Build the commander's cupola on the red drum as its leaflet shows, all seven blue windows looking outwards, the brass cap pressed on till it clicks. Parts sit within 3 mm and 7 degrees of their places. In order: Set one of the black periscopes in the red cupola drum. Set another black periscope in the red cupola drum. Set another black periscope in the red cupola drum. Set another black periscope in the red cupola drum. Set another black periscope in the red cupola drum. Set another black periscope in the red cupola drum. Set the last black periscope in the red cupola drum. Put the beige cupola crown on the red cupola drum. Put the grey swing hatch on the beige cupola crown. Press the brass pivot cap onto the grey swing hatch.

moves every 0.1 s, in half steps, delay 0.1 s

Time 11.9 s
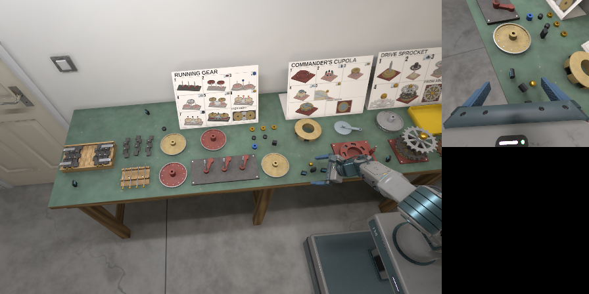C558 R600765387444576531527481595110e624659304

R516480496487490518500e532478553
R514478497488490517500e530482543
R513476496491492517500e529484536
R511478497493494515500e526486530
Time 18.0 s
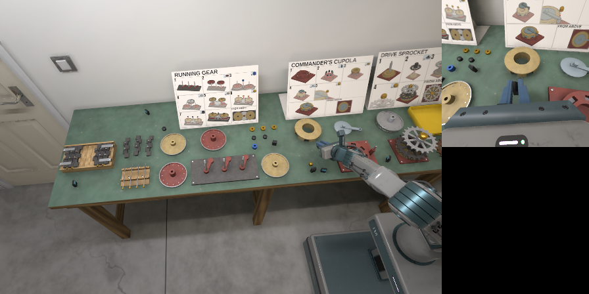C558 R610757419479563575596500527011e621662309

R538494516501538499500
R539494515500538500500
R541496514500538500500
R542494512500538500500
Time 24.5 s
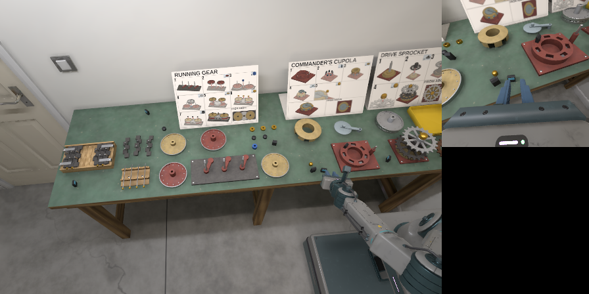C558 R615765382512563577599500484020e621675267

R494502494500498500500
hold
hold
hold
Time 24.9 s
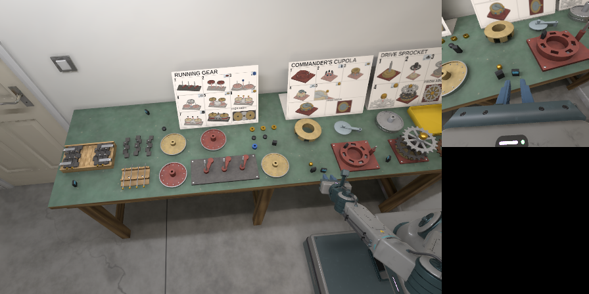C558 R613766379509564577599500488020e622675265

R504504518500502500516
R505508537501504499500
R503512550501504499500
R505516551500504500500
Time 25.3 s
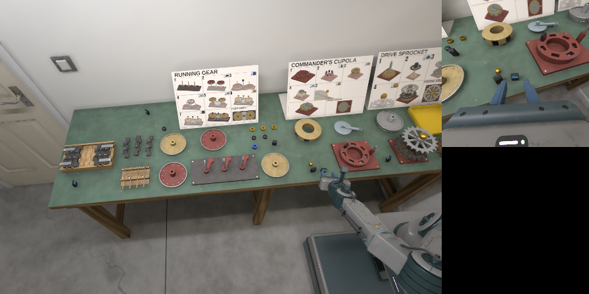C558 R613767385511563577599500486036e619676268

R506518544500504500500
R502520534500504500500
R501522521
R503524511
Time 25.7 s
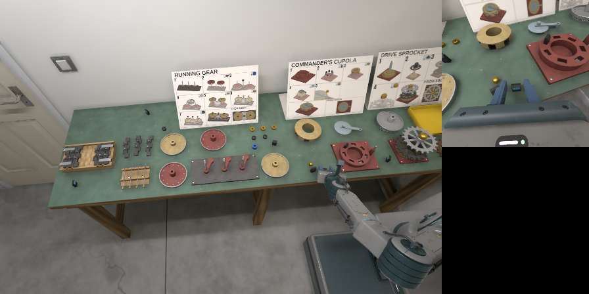C558 R614771394513563576599500483036e612680278

R501516504
hold
R500500500
hold
hold
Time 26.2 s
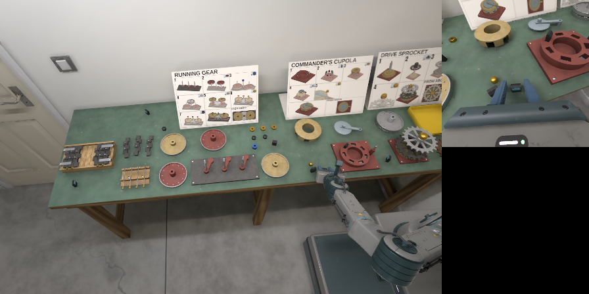C558 R614774395513563576599500483036e609683279

R500500500500500500464
hold
hold
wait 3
R500480500
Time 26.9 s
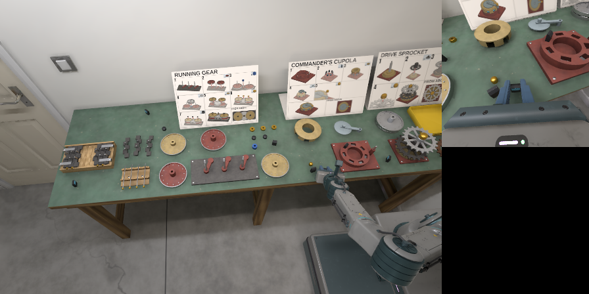C558 R614774395513563576599500483021e609683280

R504458501
R525446506500508500500
R549446514500518500500
R572458520501526501500e515474516
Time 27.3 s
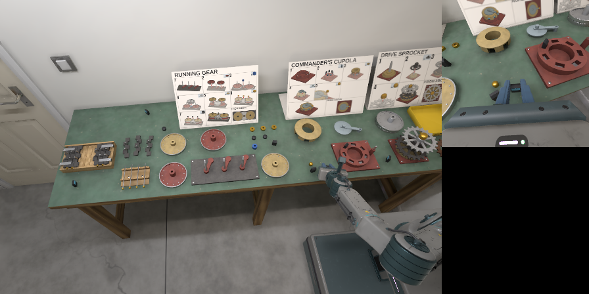C558 R617766395515563576598500481021e613676280

R587470524500530500500e501488524
R591478526500532500500e495492532
R590484524500534500500e492492541
R580496520500530500500
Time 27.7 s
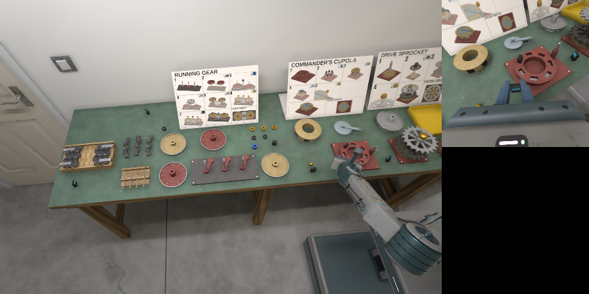C558 R634759400530563571592500461021e615672285

R565510515500522500500
R537526509501512499500
R513532504501506499500
R500520500
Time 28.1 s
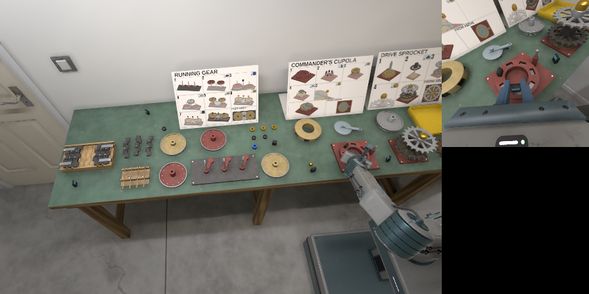C558 R648761404542563565584501446021e611673294

hold
hold
hold
hold
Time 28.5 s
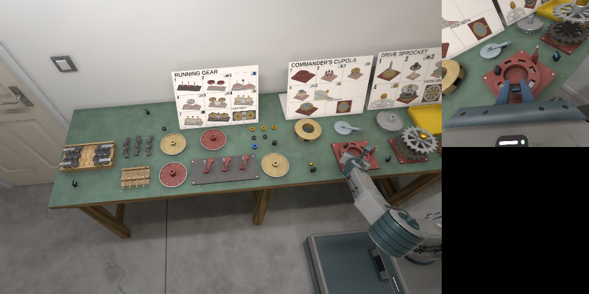C558 R648763404543563565583500445021e610675294

R501502499497500500500
R500504497
R500506497497498500500
R501508499
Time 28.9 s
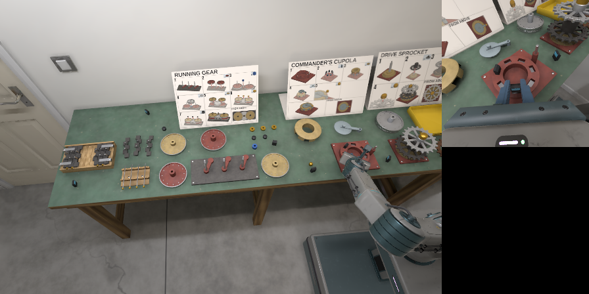C558 R648764403543564564583500445021e610675295

R501508501
R499506501
R499506499
R500506500
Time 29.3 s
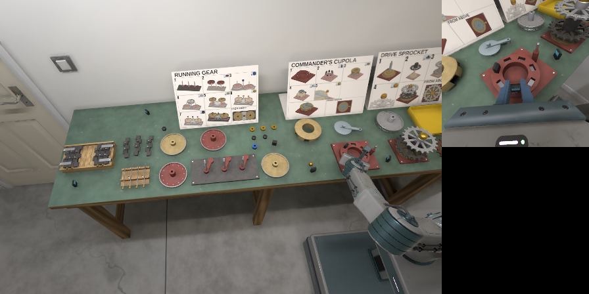C558 R648765403542564564584499446021e609675296

R500508500
R500508500
R500508500
R500508500
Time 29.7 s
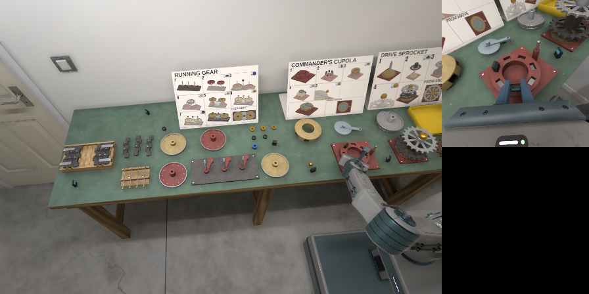C558 R648767403542564564584499446021e609676296

R500508500
R500506500
R500504500
hold
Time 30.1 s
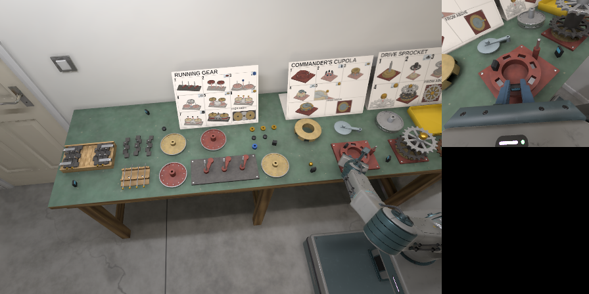C558 R648768403542564564584499445021e608678297

hold
R500500500500500500500
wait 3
R500500500500500500510
R500500500500500500509
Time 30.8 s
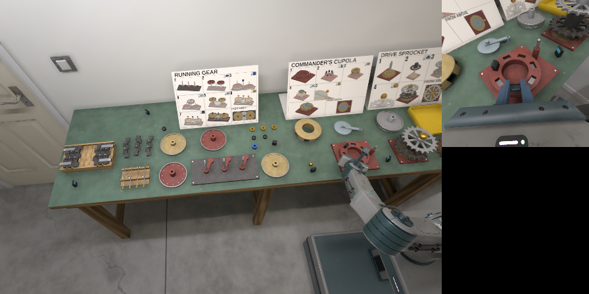C558 R648768403542564564584499445021e608678296

hold
hold
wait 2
R500480500499500501500
R493460496499498501500
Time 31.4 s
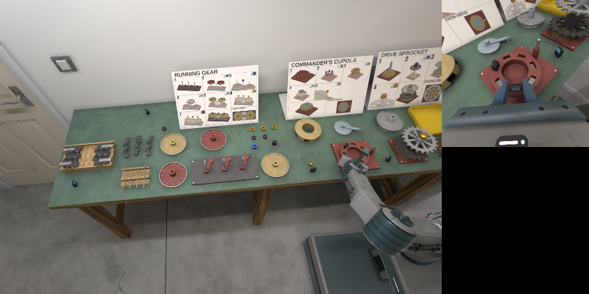C558 R648768403542564564584499445030e608678296

R464460479500486500500
R429472463501474501500
R409486454501470499500
R403498451501468499500
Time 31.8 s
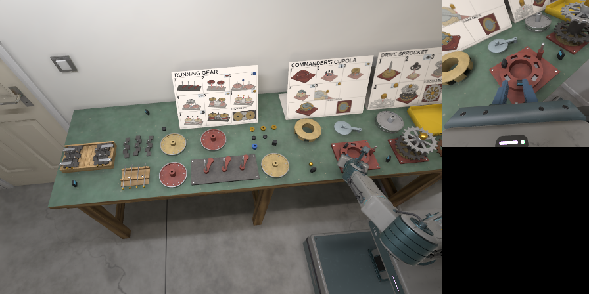C558 R640761399535564568589500454030e615671287

R401508451500464500500
R403512449500464500500
R406516452500468500500
R412516454500470500500
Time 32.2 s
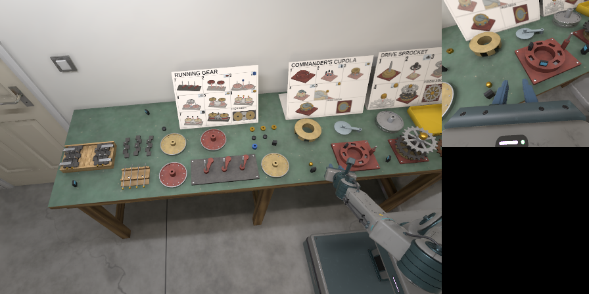C558 R619762388517564575598500479030e620672273

R431516463500474500500
R451512475501482501500
R473506487
R492502494500496500500
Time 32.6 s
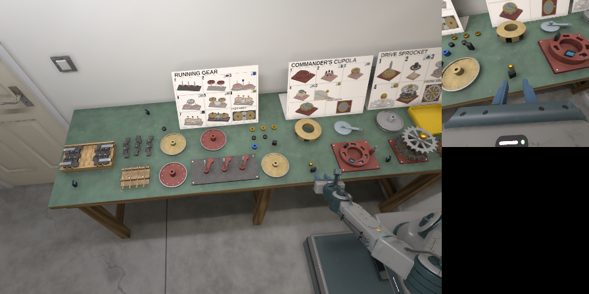C558 R603765380502563577600500497030e622675266

R500500500
R501500501499500501500
hold
hold
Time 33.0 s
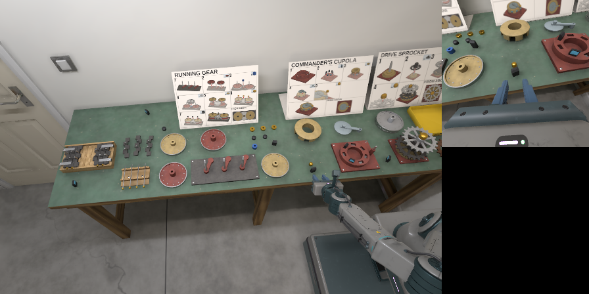C558 R602765379501563577600500499030e622675266

hold
hold
R500504520501500499509
R502508540501498499500
R500516552
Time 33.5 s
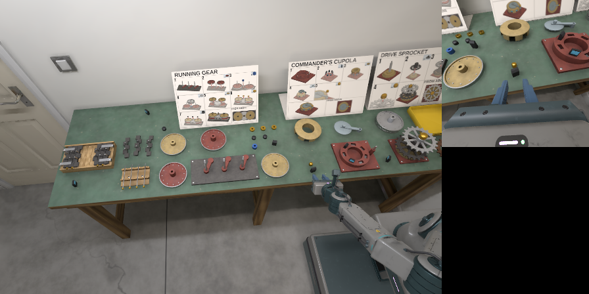C558 R602765381501563577600500499039e621676267

R500518555500496500500
R499520548
R501522535
R500524523
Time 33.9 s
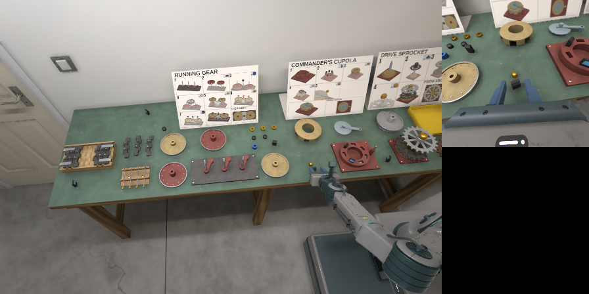C558 R602769392500563578600499500039e613679276

R501524513
R500516506
hold
hold
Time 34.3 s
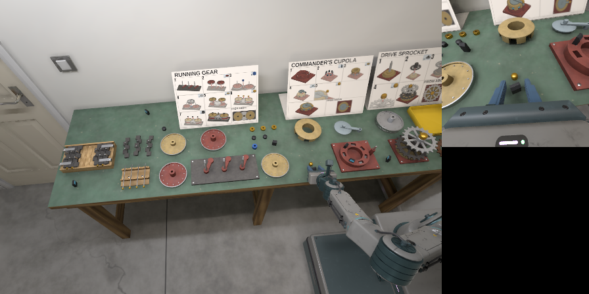C558 R602774395500563578600499501039e608683280

hold
hold
R500500500500500500461
hold
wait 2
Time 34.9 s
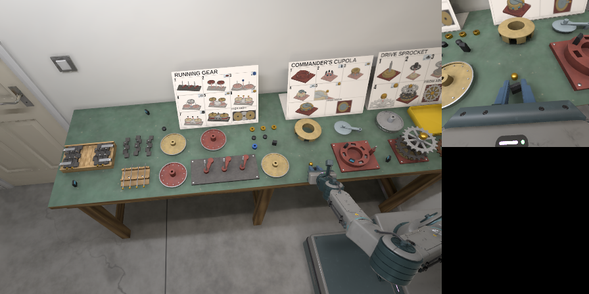C558 R602774395500563578600500501024e608683280

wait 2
R500478500
R506456500501500501500
R530444505501506501500
R554442512500512500500
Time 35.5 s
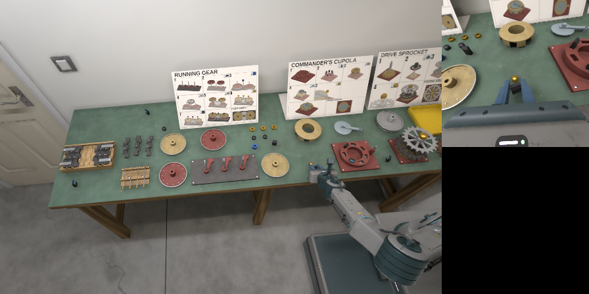C558 R603769395500563578600500501023e611679279

R575450517500518500500
R592460520500522500500
R597466520500522500500
R597472520501522499500
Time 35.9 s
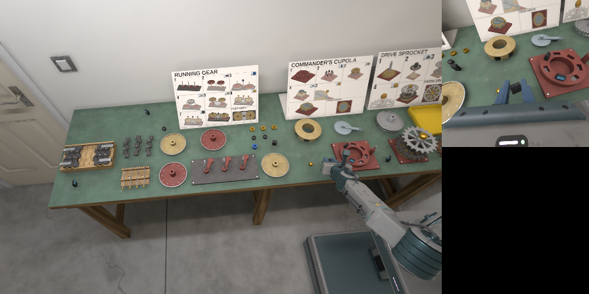C558 R618758399509563577599500488023e618669282

R594476520501522499500
R586480517500522500500
R569486514500516500500
R549490511500512500500
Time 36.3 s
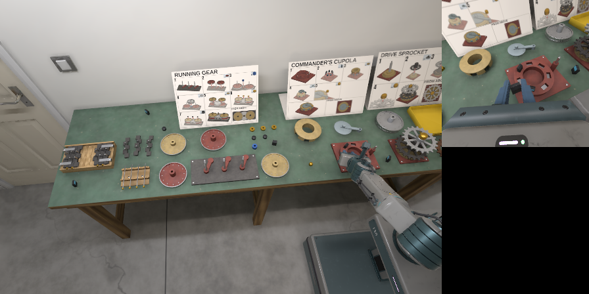C558 R636753402520563575597500475023e621665287

R524494505
R510498502
hold
hold
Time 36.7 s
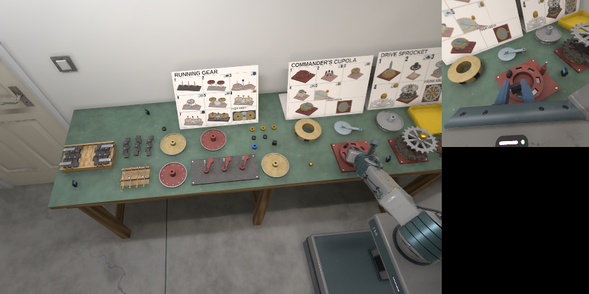C558 R645751404525563574595500468023e622663290

hold
B505500500
B514500500
B524500500
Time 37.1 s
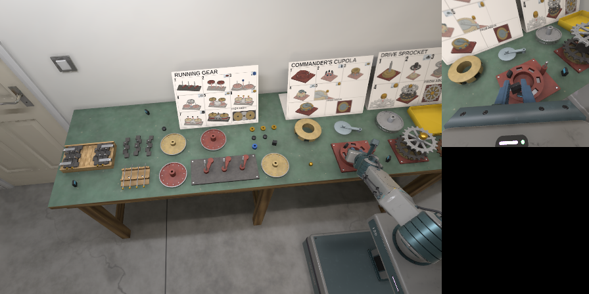C558 R644751404525563574595501468023e621663289

B533500500
B541500500
B548500499
B555500499
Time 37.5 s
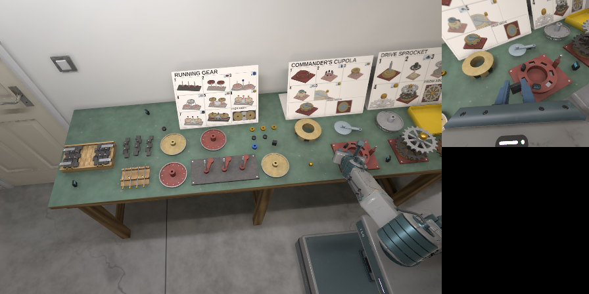C558 R629751403525563574595501468023e607663288

B560500500
B564500500
B567500500
B569500500
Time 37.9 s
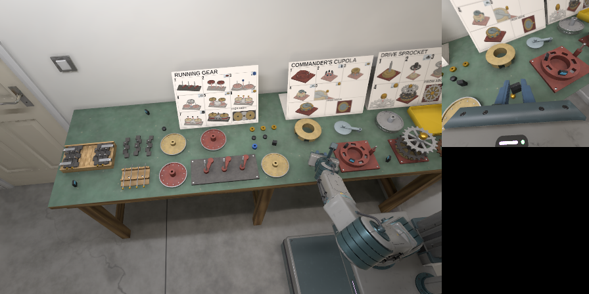C558 R602751401525563574595500468023e582663286

B568500500
B566500500
B564500500
B560500500
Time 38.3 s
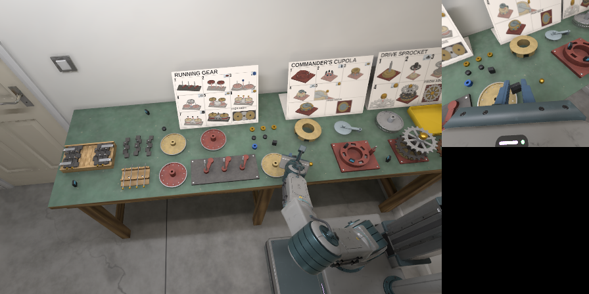C558 R572751398525563574595500468023e552663284

B553500500
B546500500
B539500500
B531500500
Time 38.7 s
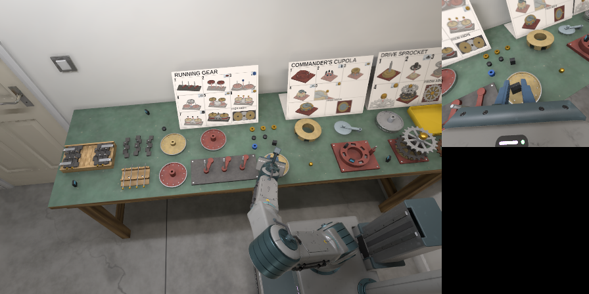C558 R550751396525563574595500468023e528664282

B521500500
B512500500
hold
hold
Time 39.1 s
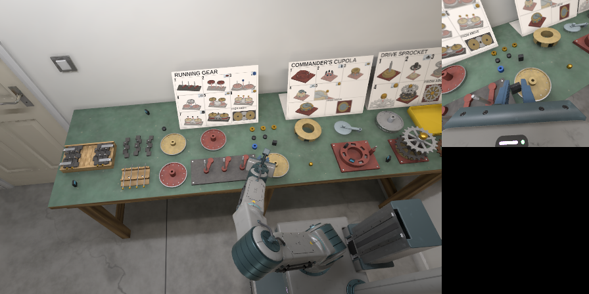C558 R541751396525563574595500468023e518664281

hold
hold
hold
R521498510500504500500
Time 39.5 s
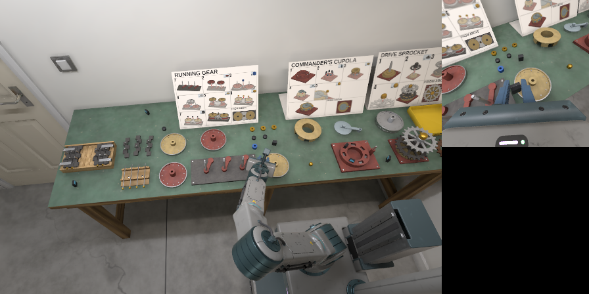C558 R542751396525563574595500468023e518663281

R546494522500510500500
R567492535499516499500
R583492543500520500500
R592492544500522500500
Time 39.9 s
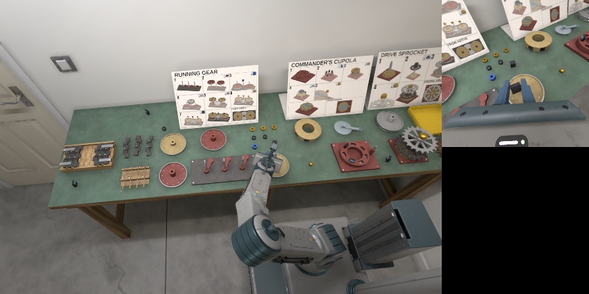C558 R551750400530563571592500461023e518662288

R595490544500522500500
R598492542501522499500
R600492540501522499500
R600494537500524500500
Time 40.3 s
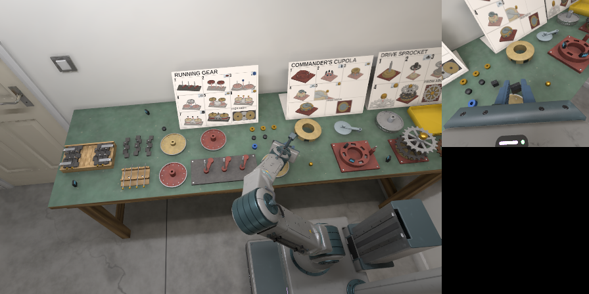C558 R574749411543563565583500445023e518661305

R601496533500524500500
R603496529500524500500
R601498527500524500500
R604500522500524500500
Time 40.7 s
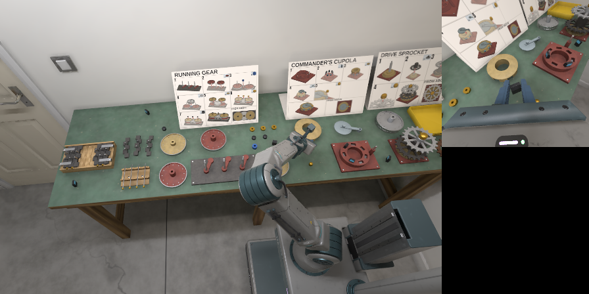C558 R597748418554563555572500430023e523660323

R604500519500524500500
R603502515501526499500
R606504512501526499500
R605506508500524500500
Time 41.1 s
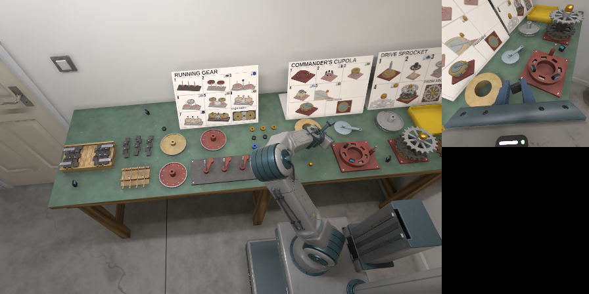C558 R620748422564563544557500418023e531661340

R606508503500524500500
R606508498500526500500
R603512492500526500500e553520560
R604514486500526500500
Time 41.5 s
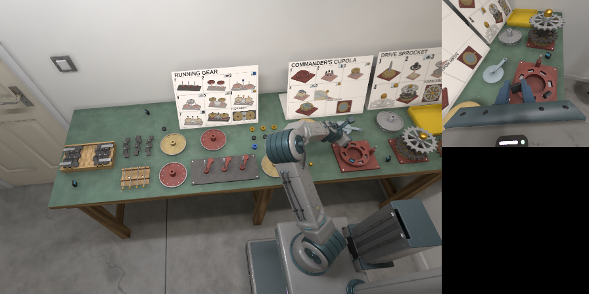C558 R643750423571563531540500408023e544664355

R598516484500524500500
R584520486500520500500
R567526489501516499500
R538532494501510499500
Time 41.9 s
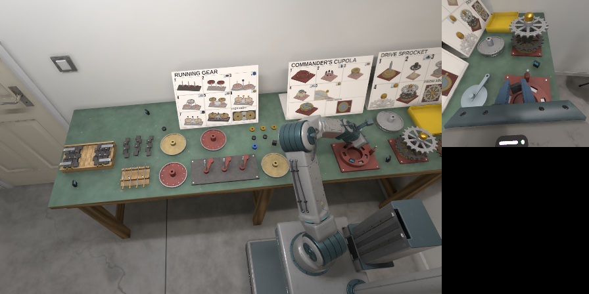C558 R663755420575563518524500403023e556669367

R516534496500504500500
R504522499
hold
hold
